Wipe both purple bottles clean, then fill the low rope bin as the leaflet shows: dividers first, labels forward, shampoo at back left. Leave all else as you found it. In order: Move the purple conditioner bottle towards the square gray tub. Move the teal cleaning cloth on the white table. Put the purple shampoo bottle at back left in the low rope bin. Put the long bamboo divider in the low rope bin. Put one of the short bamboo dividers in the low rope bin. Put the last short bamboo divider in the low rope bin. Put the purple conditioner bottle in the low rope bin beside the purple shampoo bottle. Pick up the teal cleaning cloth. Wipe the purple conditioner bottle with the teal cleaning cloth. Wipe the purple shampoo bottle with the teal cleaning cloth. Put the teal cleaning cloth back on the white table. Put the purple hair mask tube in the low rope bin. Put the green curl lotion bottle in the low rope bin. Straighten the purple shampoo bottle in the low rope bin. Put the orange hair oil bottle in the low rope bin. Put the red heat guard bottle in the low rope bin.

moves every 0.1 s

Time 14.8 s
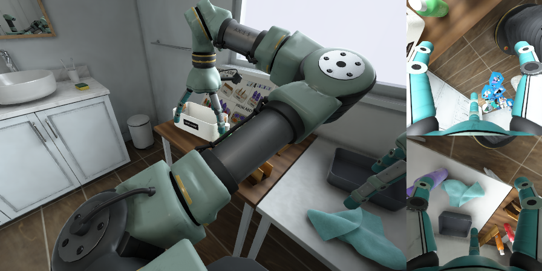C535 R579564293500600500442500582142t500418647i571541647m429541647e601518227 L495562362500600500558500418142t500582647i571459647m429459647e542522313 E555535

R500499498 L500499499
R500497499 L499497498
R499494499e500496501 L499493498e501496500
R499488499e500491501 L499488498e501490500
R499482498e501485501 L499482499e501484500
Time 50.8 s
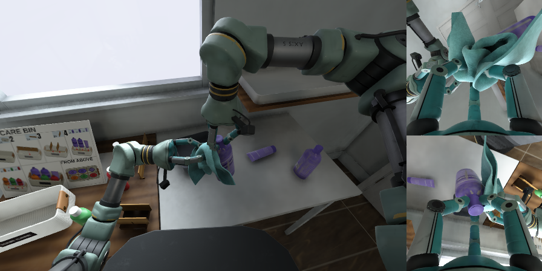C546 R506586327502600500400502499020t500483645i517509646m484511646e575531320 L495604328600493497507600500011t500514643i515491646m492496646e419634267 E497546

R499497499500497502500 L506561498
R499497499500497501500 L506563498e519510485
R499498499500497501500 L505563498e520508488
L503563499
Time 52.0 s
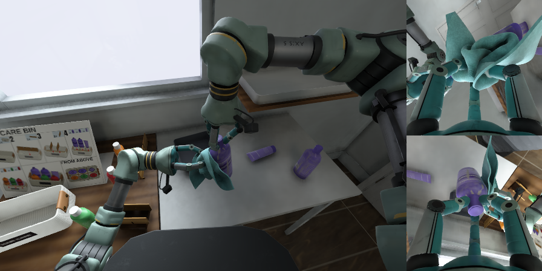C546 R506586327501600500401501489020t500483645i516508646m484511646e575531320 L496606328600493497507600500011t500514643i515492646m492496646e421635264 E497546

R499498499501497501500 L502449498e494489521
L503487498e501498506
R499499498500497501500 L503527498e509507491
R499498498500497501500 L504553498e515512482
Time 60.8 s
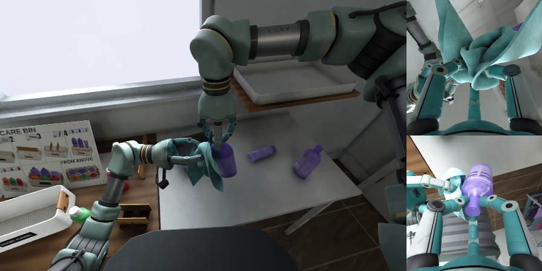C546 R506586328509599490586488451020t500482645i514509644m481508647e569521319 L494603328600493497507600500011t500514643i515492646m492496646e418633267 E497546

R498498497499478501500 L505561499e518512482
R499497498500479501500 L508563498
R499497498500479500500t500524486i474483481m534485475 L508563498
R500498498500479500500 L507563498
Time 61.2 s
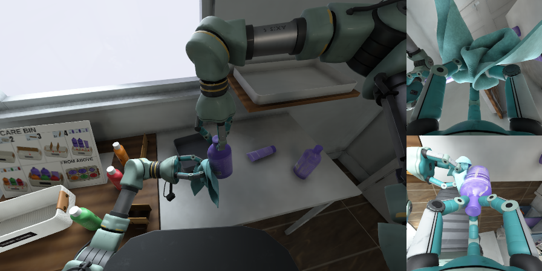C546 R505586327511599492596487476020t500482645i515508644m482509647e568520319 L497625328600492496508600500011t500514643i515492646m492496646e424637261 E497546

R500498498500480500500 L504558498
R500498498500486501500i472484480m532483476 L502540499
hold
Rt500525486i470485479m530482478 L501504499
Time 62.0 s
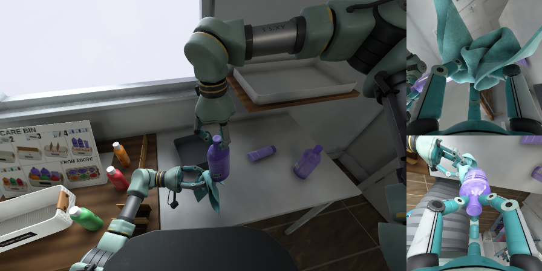C546 R505586327512599493599488491020t500482645i516507645m484510646e567519318 L498639328600492497508600500011t500514643i515492646m492496646e428638260 E497546

Rt500525485i469486479m529481478
hold
hold
hold
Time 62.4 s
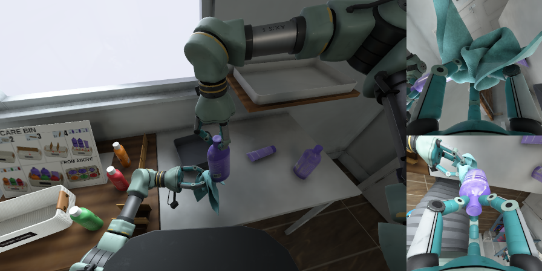C546 R505586327512599493599488491020t500482645i516508645m483509647e567519318 L497639328600493497507600500011t500514643i515492646m492496646e428638259 E497546

hold
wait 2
R501498499499493506500 L501477499
R503498499498486512500 L502455499
R503498499498481511500 L501439498e491496508
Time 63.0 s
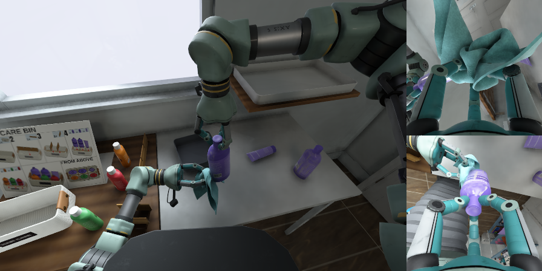C546 R506586327506600493600493498020t500482645i515508645m483509647e571520318 L498632328600493497507600500011t500514643i515492646m492496646e427638260 E497546

R502498498499479506500 L500436498e491494511
R500498498500479502500 L498436498
R498498498500479501500 L497436499
R497498498500479501500i473483480m532484478 L499436498
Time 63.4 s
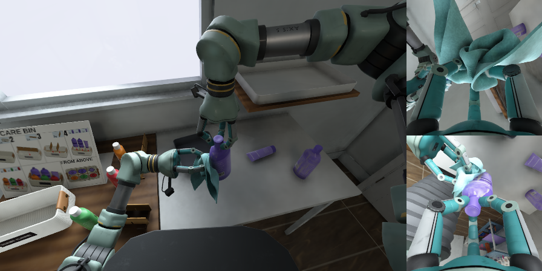C546 R506586327503600493597498524020t500482645i513509644m481508647e572520318 L497610327600493497507600500011t500514643i515492646m492496646e422636264 E497546

R498498498500479501500 L501443499
R499498498500483501500 L504478498e502496511
R499498498500488501500t500523486m534483476 L505519498e510506494
R499499498500491501500 L507550498e517513483
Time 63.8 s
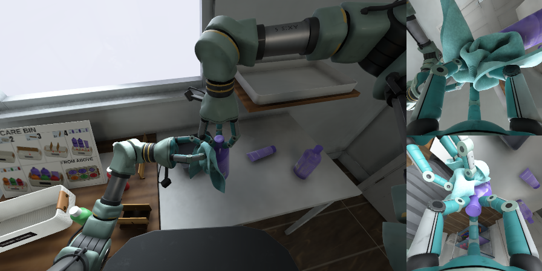C546 R506586327505600494590498544020t500483645i514509645m482509647e572519317 L497600327600493497507600500011t500514643i515492646m492496646e420634267 E497546

R498498499500492501500 L508561499e519512481
R498497499500493501500 L510563498
R499497499500493500500i471483479 L509563498
R499498498500493500500 L508564498
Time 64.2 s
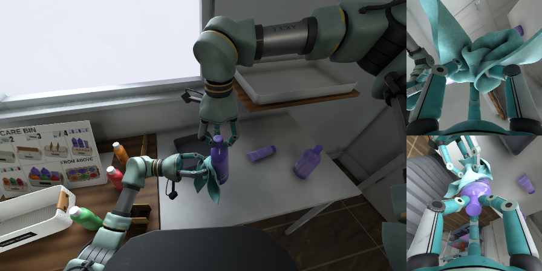C546 R506586327506600494585499553020t500482645i516508645m483509646e571519317 L499622328600492496508600500011t500514643i515492646m492496646e426638261 E497546

R500498498500493501500 L505557498
R500498499500493501500 L503519498
R500497499500493501500 L501477499
R500497498500492500500 L499447499e491496508
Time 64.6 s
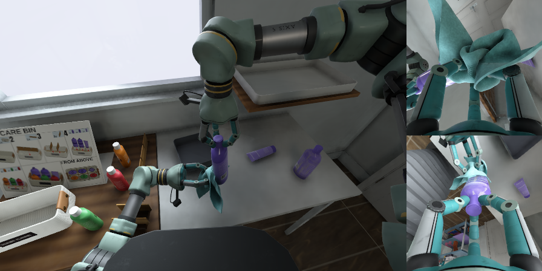C546 R506586327506600494580499560020t500482645i516508645m483509646e570518317 L500632327600492496508600500011t500514643i515492646m492496646e428638260 E497546

R499498498500492500500 L496438498e489494512
R499498498500492501500 L495436498
R499498499500493501500 L494436499
R500498499500493501500 L496436499
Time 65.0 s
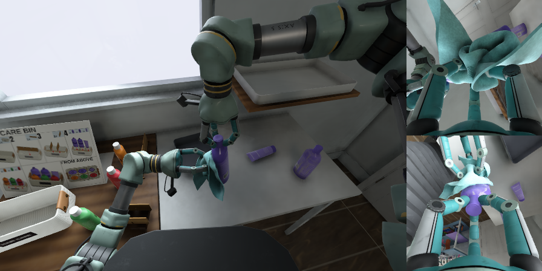C546 R506586327507600495573498568020t500482645i516508645m483509646e570518317 L499610327600493497507600500011t500514643i515492646m492496646e423636264 E497546

R500498498500493501500 L498443499
R499499498500492501500i470485478m531482478 L501479498
R499499498500492501500 L504520499e510505494
R498499498500492501500 L507550499e518512483
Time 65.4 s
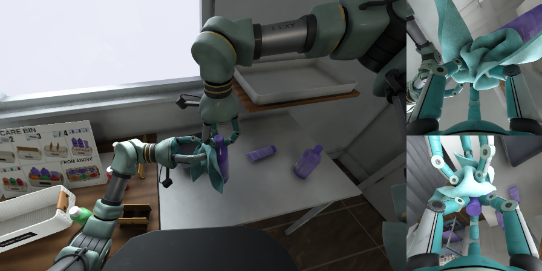C546 R506586327507600496567498574020t500482645i516508645m483509646e570517317 L498600327600493497507600500011t500514643i515492646m492496646e420634268 E497546

R498497498500493501500 L509561499e521513481
R499497498501493501500 L511563498e521511484
R499497498501493501500 L511563498e520509488
R500498498500492501500 L508563498e518506492
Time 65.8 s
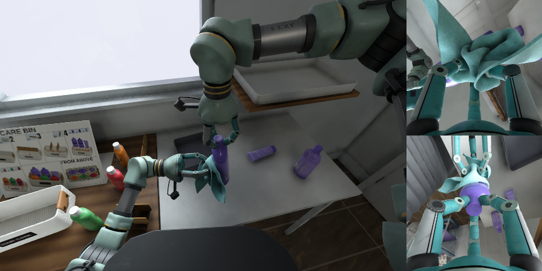C546 R506586327508600497560498580020t500482645i516508645m483509646e570517317 L501622328600492496508600500011t500514643i515492646m492496646e427638261 E497546

R499498499500492501500 L505556498
R499498499500491501500 L503519498
R499498499500489500500 L501476498
R500498498500489500500 L497446499
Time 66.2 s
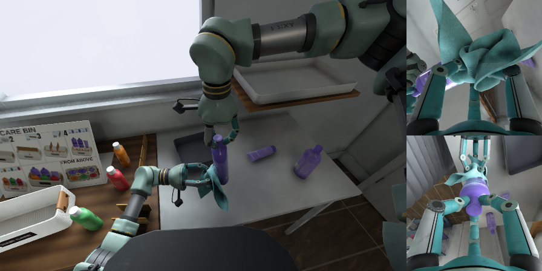C546 R505586327508600497550498586020t500482645i516508646m483509646e569516317 L502632327600492496508600500011t500514643i515492646m492496646e430639260 E497546

R500498497500490500500 L495444498
R500498498500493501500 L498480498
R500498499500497501500 L504521498e510502498
R500498499500503501500 L506551499e518505495
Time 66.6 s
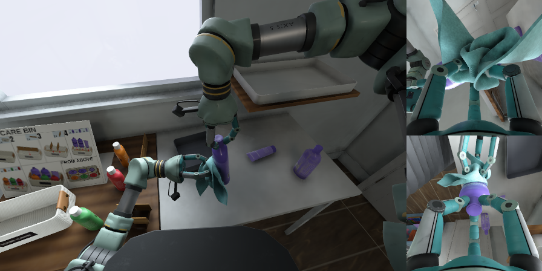C546 R506586327508600498542498591020t500482645i516508646m483509646e569516317 L501623327600493497507600500011t500514643i515492646m491496647e427638261 E497546

R500498499500507501500 L506553499e518504497
R500498499500508501500 L502519499
R500498498500506501500 L499477499
R499497498500501501500 L495447499
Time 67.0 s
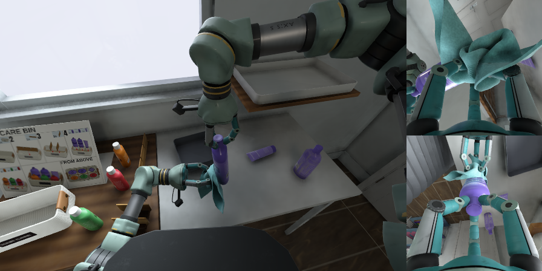C546 R506586327508600497549498587020t500482645i516508646m483509646e569516317 L502632327600492497508600500011t500514643i515492646m491496647e430639260 E497546

R499498498500496501500 L493438498
R499498498500493500500 L492436498
R500498499500493500500 L492436498e485489520
R500498499500493501500 L494436499e488487523
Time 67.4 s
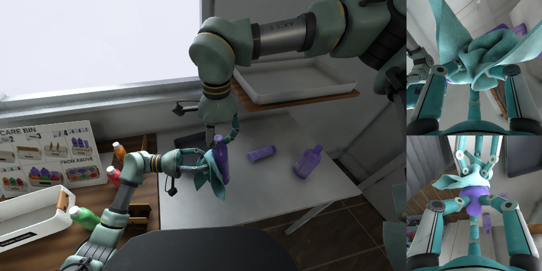C546 R506586327509600498544498590020t500482645i516508646m483509646e569516317 L499610327600493497507600500011t500514643i515492646m491496647e423636264 E497546

R500498499501492501500 L496443499e491487523
R500499498501492501500 L500478499e498494510
R499499498500492501500 L503520498e507505494
R499498498500492501500 L507550498e515512482
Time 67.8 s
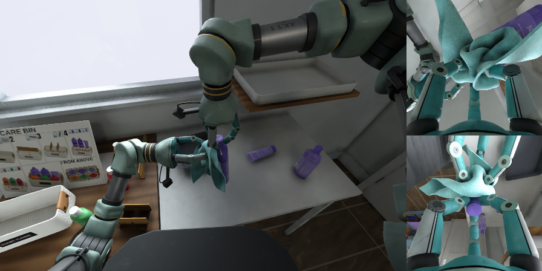C546 R506586327508600499535498594020t500482645i515508646m483509646e569516316 L498600327600493497507600500011t500514643i515492646m491496647e421634268 E497546

R499497498500492501500 L509561498e519513481
R499497498500492500500 L511563499e521510484
R499498498500493500500 L511564499e521508488
R499498498500493500500 L509563498e519506492
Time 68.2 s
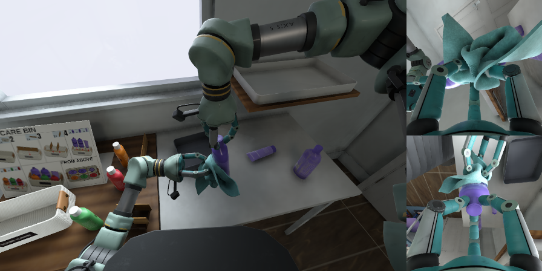C546 R506586327509600499526498597020t500482645i515508646m483509646e569515316 L501622328600492497508600500011t500514643i515492646m491496647e427638261 E497546

R500497499500492501500 L506556498
R500497499500492501500 L502519498
R500497498500492501500 L499477499
R500498498500493501500 L494447499
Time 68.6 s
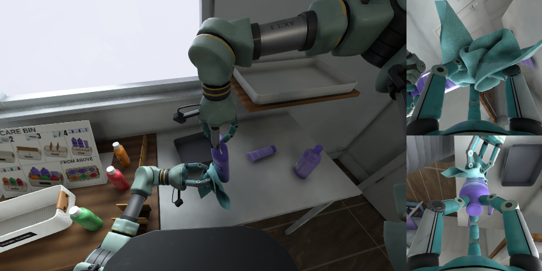C546 R506586327509600500517498599020t500482645i516508646m483509646e569515316 L502632327600492497508600500011t500514643i515492646m491496647e430639260 E497546

R500498498500491501500 L489439499
R499498498500484500500 L475447499
R499498498500476500500 L461458499e467488510
R499499498500471500500 L448471500e461487506
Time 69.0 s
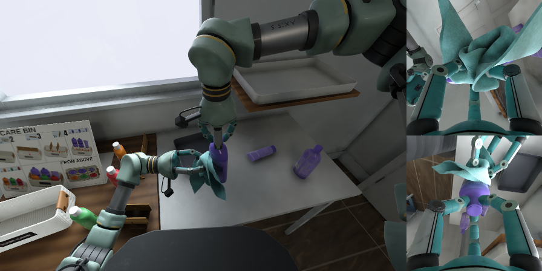C546 R505586327508600502498498600020t500483645i516508645m483509646e569514316 L494613328600493497507600499011t500514643i515492646m491496647e420636263 E497546

R500498498500471500500 L444479501e461486503
R501498498500480500500t500523487i470484478m532481476 L460488500
L480494499
hold
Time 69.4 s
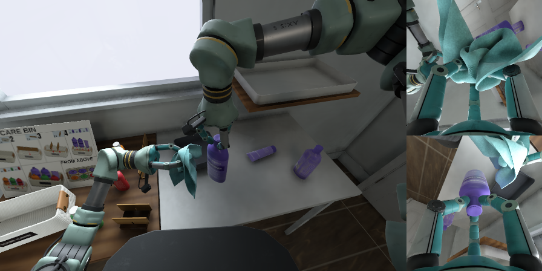C546 R506586327508600504472498596020t500483645i515508645m483510646e570514315 L479608328600493497507600500011t500514643i515492646m491496647e410632263 E497546

hold
hold
hold
hold
